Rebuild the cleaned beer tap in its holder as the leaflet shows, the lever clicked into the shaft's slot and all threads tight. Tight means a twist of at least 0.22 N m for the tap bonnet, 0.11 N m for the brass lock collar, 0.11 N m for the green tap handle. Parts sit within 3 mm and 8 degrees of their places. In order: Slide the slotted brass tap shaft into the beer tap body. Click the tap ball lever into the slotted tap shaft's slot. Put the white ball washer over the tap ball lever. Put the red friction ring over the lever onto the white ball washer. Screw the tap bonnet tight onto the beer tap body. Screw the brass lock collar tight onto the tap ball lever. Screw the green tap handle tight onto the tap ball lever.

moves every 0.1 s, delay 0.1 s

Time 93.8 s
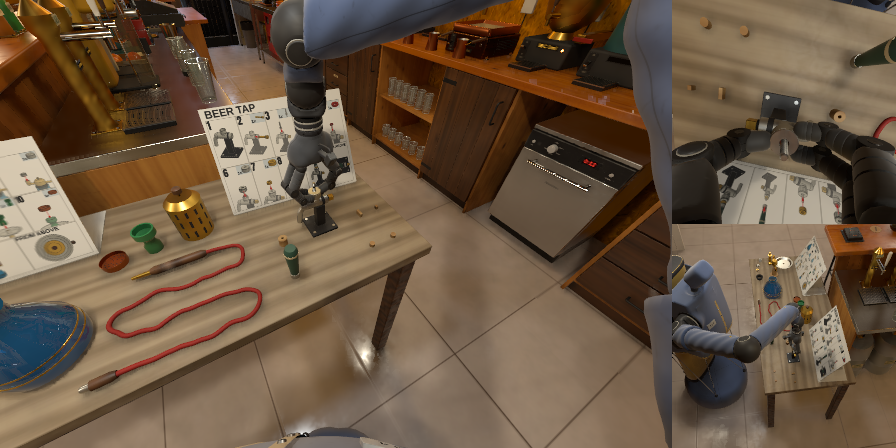C545 R484604379500600499413499451022t500475658i515520660m485518660e583485346 E502545

R499499497501528500500
R499499497501529500500
R499499497500529500500e502505503
R499499497500528500500e499498500
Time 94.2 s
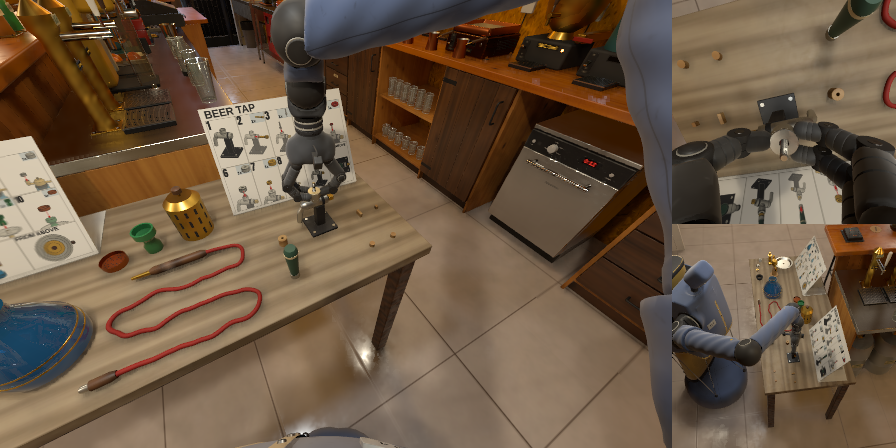C545 R484604379499600500401499490022t500475658i515520660m485518660e584487348 E502545

R499499497500527500500
R499499497500521500500
R499499499500500500500
hold
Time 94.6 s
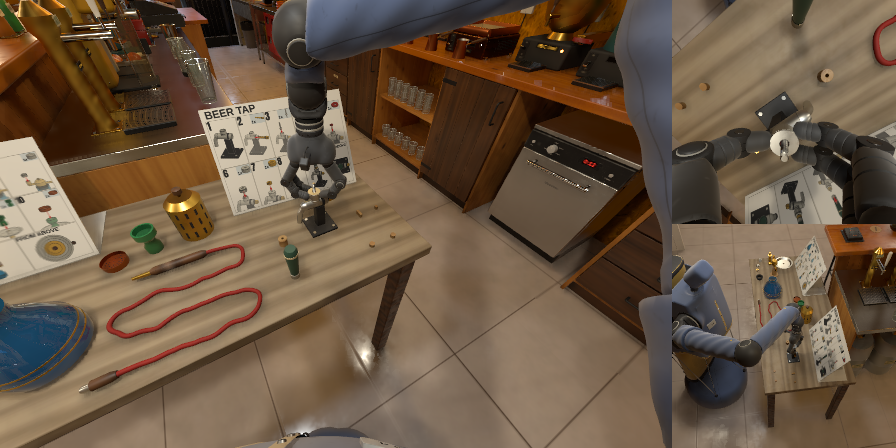C545 R485604379499600499402499521022t500475658i515520660m485519660e585488348 E502545

R499499499
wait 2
Rm500489495
Rt500506497i500496498m500494498
Rt500499500i500500501m500499500
Rt500498500i500501500m500501500
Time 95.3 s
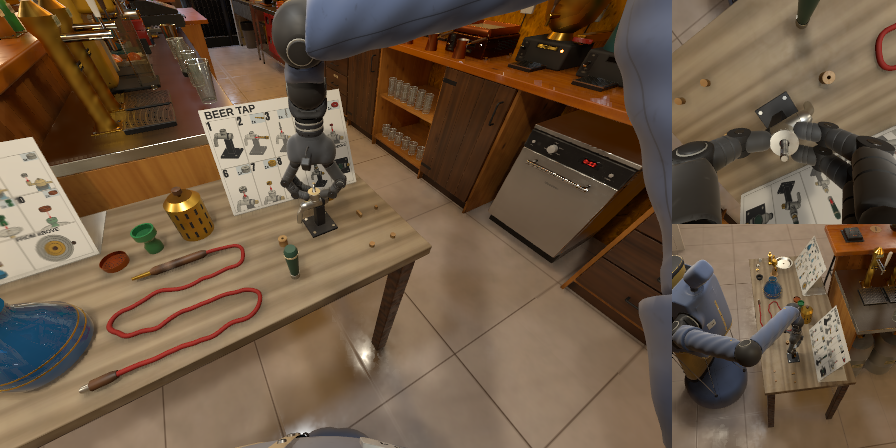C545 R485604379499600500401499513023t500475658i515520660m485519660e584488348 E502545

Rt500497500i500503500m500503500
Rt500497500i500504500m500504500
Ri500503500
Ri500502500
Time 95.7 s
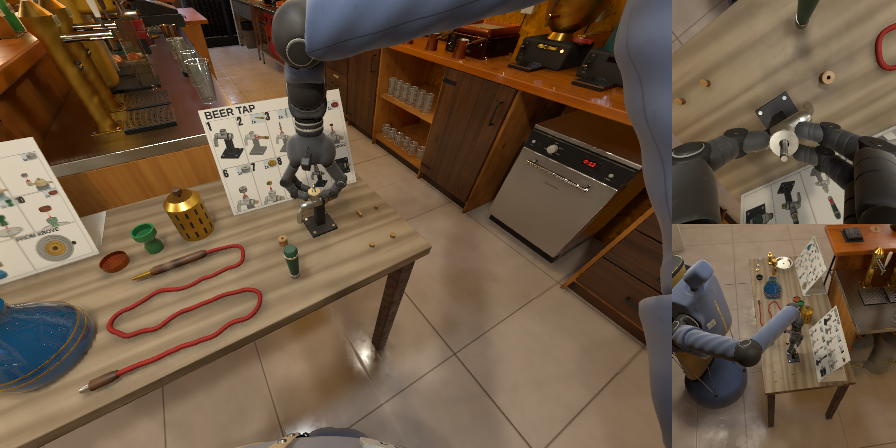C545 R485604379499600499401500514031t500471659i515524660m485524661e584488348 E502545

Rt500502500m500502500
R499493499t500501500i500502500m500503499
R499484499e499486493
R499471499502497501500e501474485
R499459498505491502500e508471481
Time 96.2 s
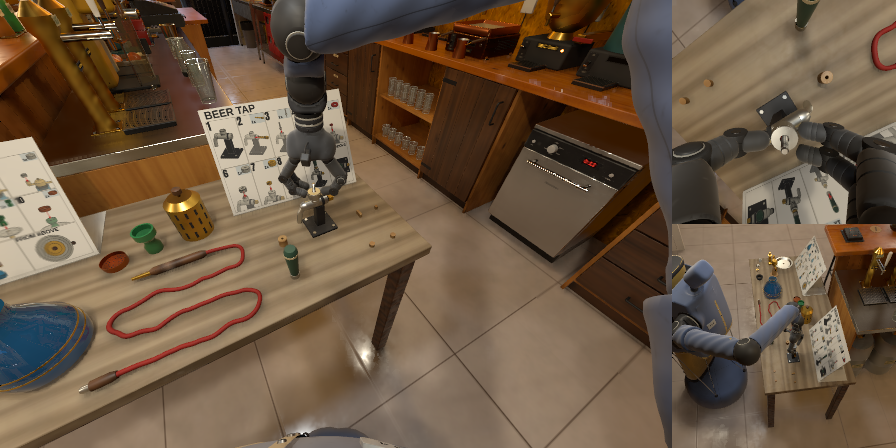C545 R485598379499600501401499512032t500472659i515526660m485526660e584482345 E502545

R500455497509483503500e518473478
R500456496513476505500e526475476
R498463494516471505500e530479476
R498468493518470504500e530483477
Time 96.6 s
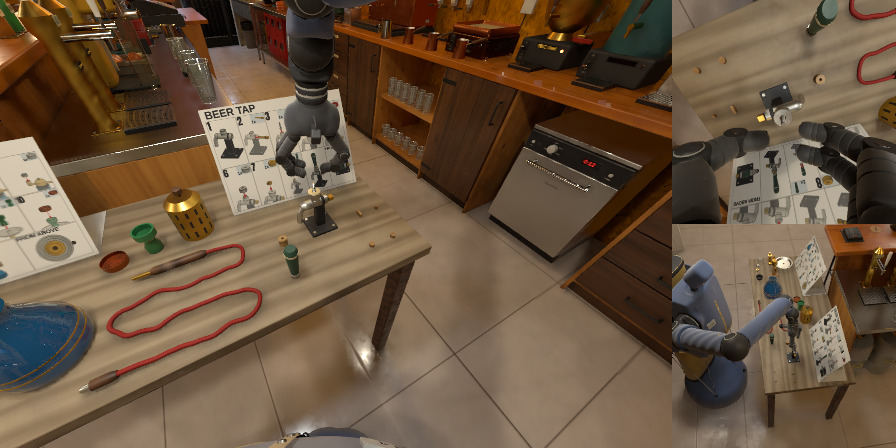C545 R484581378490598516402494480032t500472659i515526660m485527660e594471335 E502545

R497473493519470502500e528486478
R497475491520471500500
R495476487521472499500
R493476482522473498500
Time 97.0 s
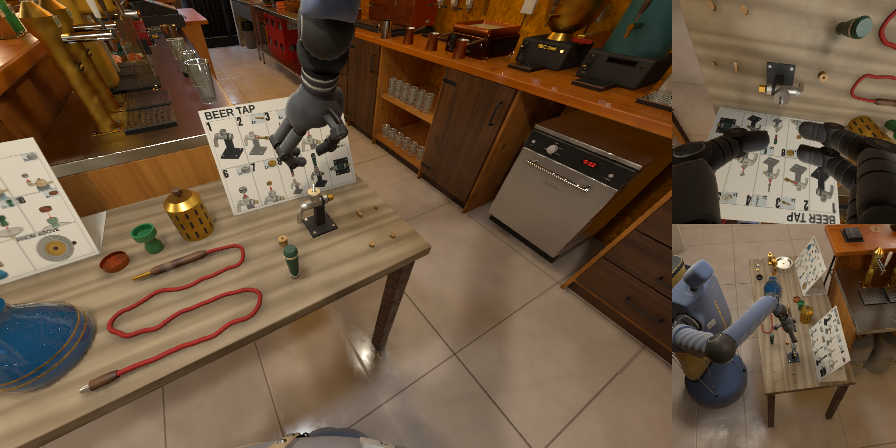C545 R483570375479590537419505441032t500472659i515526660m485527660e604464326 E502545

R489483476520476497500e510489484
R486491471517481496500e500488489
R486498472513486497500e494491494
R489500478508491498500
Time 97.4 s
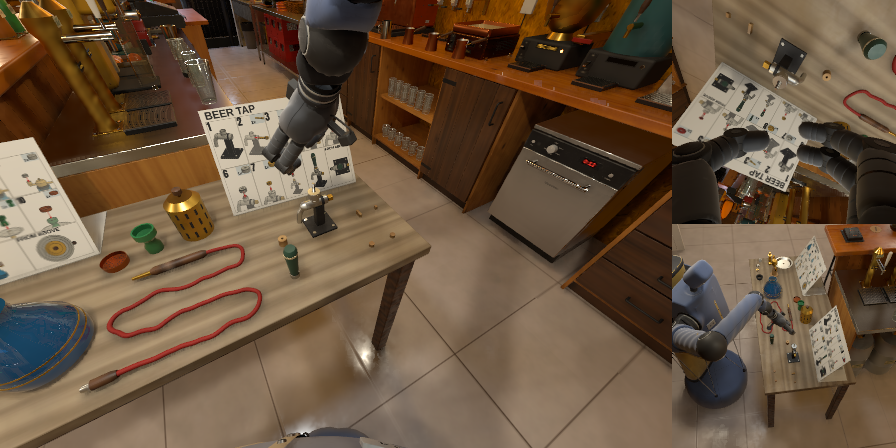C545 R478566365470580552440526425032t500472659i515526660m485527660e603459321 E502545

R493500486504496499500
hold
hold
R499499499
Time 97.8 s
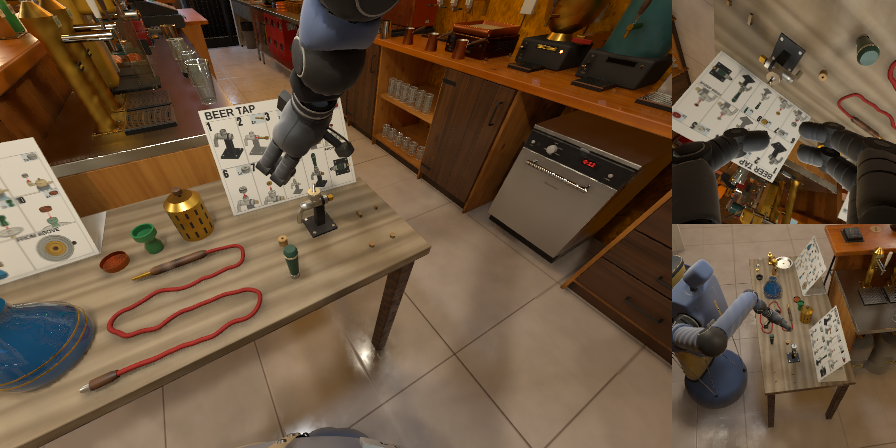C545 R476566362469579554443530424032t500472659i515526660m485527660e602457320 E502545

B500500503
B500500509
B500500519
B500500529
